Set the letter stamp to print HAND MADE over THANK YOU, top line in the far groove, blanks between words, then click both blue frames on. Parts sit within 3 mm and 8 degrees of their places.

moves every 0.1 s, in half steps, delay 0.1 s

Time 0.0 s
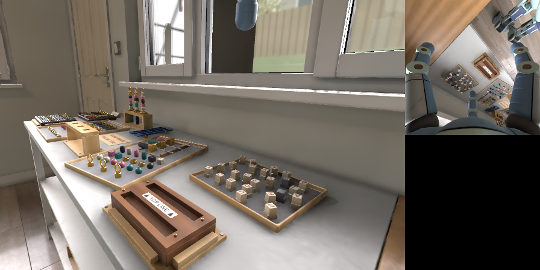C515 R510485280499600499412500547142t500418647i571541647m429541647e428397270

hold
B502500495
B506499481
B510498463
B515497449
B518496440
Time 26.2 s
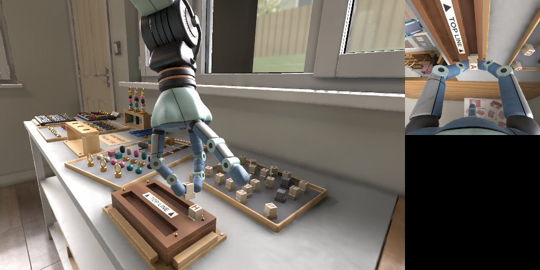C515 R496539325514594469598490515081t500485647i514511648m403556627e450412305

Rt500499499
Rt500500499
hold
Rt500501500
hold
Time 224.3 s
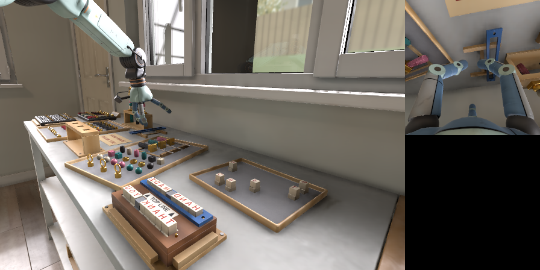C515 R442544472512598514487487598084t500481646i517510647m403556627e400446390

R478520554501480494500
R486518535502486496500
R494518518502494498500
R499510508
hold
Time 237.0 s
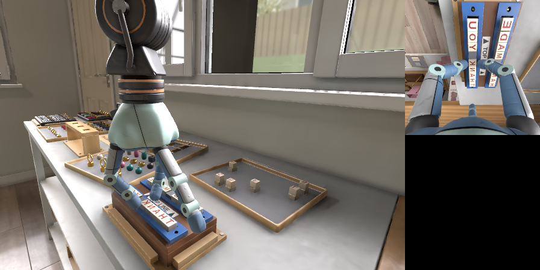C515 R480544323500600500597500524084t500481646i516509647m403556627e421418328

R500510500
R500510500
R500512500i501501500
R500516500t500499501
R500520500i502502500
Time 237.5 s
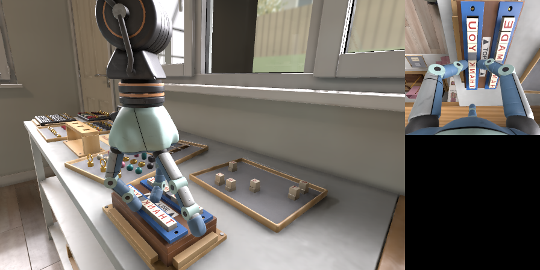C515 R480545323500600500597500524083t500482646i516510646m403556627e422418328

R500524500t500498502i502502501
R500528500t500497503i502501502
R502530500t500495504i502500503
hold
hold
hold
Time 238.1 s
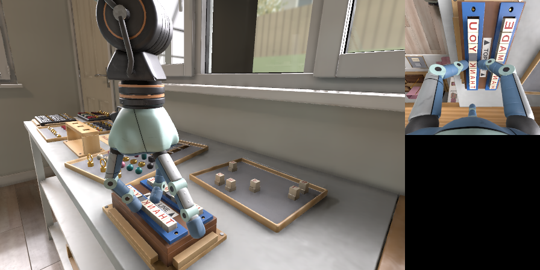C515 R480546323500600501597500524083t500482646i516510646m403556627e423419328

R500518500
R500508500
R500498500
R500488500t500498499i501500499
R500482500
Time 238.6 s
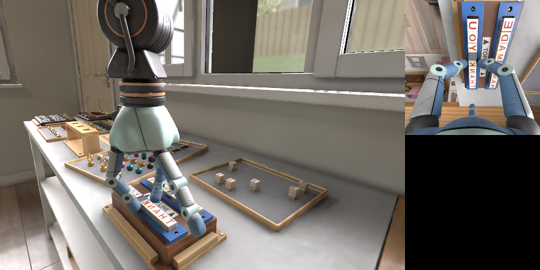C515 R480545323500600500597500524086t500479649i518510648m403556627e422418328

R500484500t500502498
R500492500
hold
hold
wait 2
R500484500t500472500i524514501m551471521
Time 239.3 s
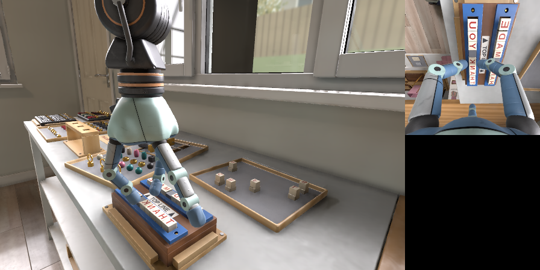C515 R480542323500600500597500524085t500481647i517510646m403556627e420417328

R500466500t500460500i534520500m544475520
R495448506t500454499i541524499m527484512
R489432511t500463500i537521499m493504501
R482420518
R477416526t500487499
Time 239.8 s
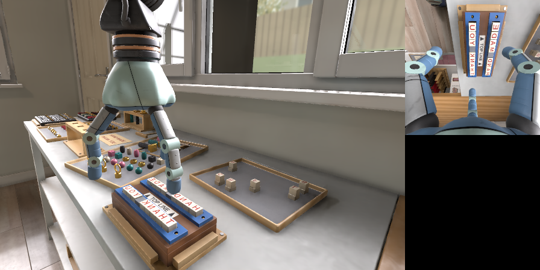C515 R479529324501600500597499524133t500426648i564537648m434538647e414411328

R475422528i503502499
R475432526500500502500
R480446522
R484458518
R487472513
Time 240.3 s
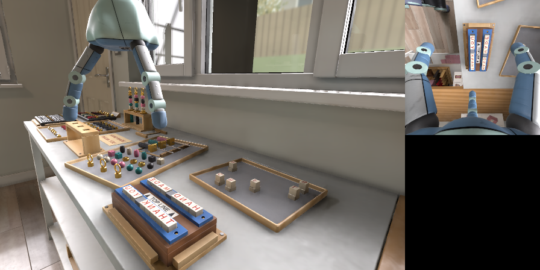C515 R472511331500600500597500524142t500418646i571541646m429541647e399403330

R491482509
R498492504
hold
R500500500
hold
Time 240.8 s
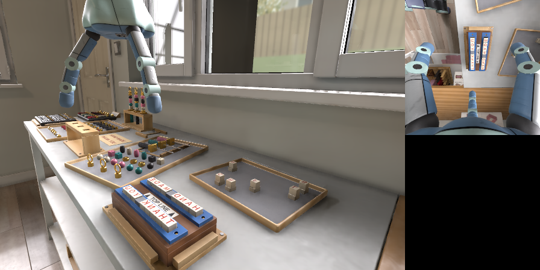C515 R471507333500600500597500524142t500418646i571541646m429541647e396401330

hold
hold
hold
hold
hold
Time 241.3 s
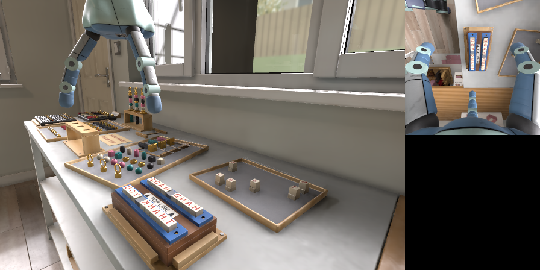C515 R471507333500600500597500524142t500418646i571541646m429541647e395401330

done
